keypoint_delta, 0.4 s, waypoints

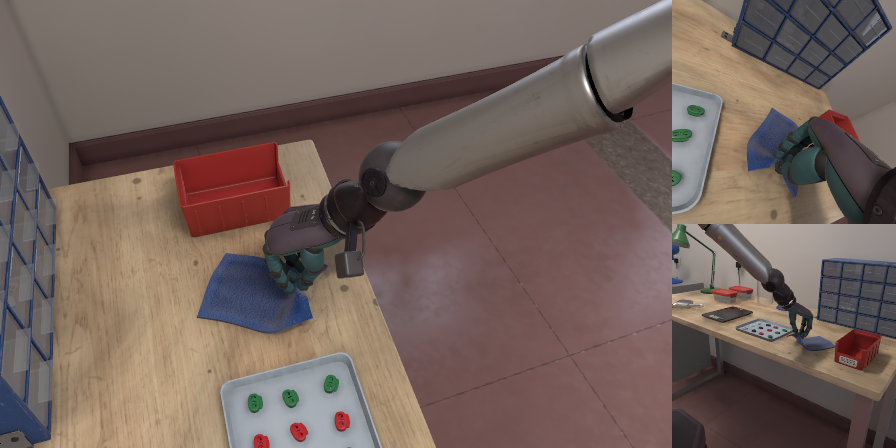R -57 665 490, -2 100 0, -98 -1 21, 0, tips 13 39 125, 21 55 126, 3 54 126, -13 47 121, -27 49 110. Camera 1498, 0 74 67, 100 0 0

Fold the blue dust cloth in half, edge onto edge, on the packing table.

R431483515516499496525502494t504518494i499490496m501494497r500501501l500500500
